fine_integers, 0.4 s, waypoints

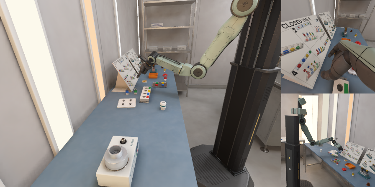R 492 -553 138, 49 -27 -83, -48 -87 0, 43, tips 19 14 148, 20 99 150, 8 53 90, -14 48 80. Base. Camera 886 657 532, -29 -86 -41, -94 33 -4
49205,-55318,13800,27825,-7200,8464,4330,1930,1366,14811,1954,9937,14983,833,5276,8968,-1368,4800,7956,0,0,0

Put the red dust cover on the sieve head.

49224,-55261,13823,27807,-7203,8458,4366,1932,1333,14812,1957,9958,14984,834,5277,8980,-1368,4800,7967,-1255,113,-1796
